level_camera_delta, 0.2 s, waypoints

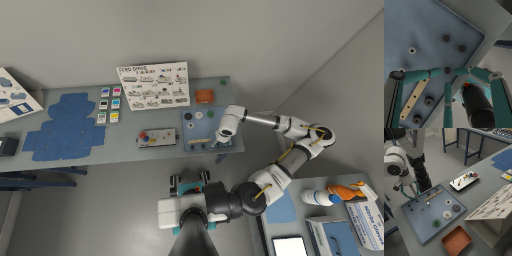R 162 943 263, 0 100 0, 14 0 -99, 27, tips 0 -20 200, 17 10 199, -17 10 199. Base. Camera 1789, 0 93 36, 100 0 0

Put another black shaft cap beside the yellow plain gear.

R500501500500500500499t500501500i499500500m499500500 B500500500
